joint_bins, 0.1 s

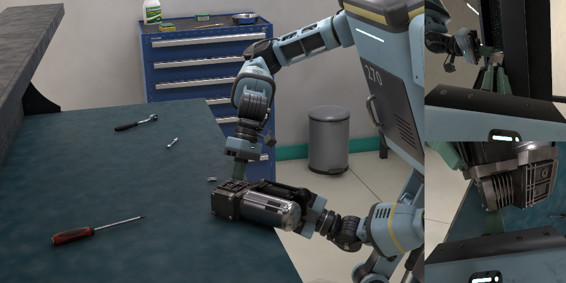R joints 85 32 -93 106 -129 61 -54, 472 -53 38, 30 29 -91, 62 66 42, 0. L joints 9 7 -43 79 22 48 37, 380 -3 8, 84 -40 37, 51 31 -80, 10. Torso joints 467. Base. Camera 712 1391 697, -12 -93 -34, -99 14 -5

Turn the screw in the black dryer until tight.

128 128 128 128 128 128 128 0 124 123 136 128 116 125 97 0 128 128 128 128
